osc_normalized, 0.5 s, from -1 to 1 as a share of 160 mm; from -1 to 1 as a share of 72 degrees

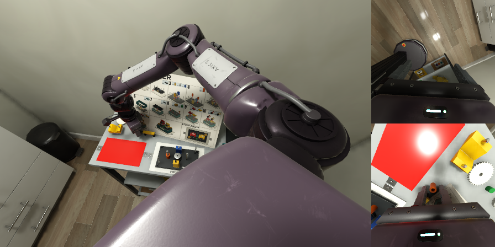R 552 -178 32, 0 0 -100, 99 -17 0, 32. L 338 301 192, 0 0 -100, 100 0 0, 110. Base. Head -46 56. Camera 105 -50 687, 39 -41 -83, -72 -69 0

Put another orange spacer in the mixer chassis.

[-0.005, 0.002, -0.062, 0.000, 0.000, 0.000, 1.00, 0.000, 0.000, 0.000, 0.000, 0.000, 0.000, -1.00, 0.000, 0.000, 0.000, 0.000, 0.000]
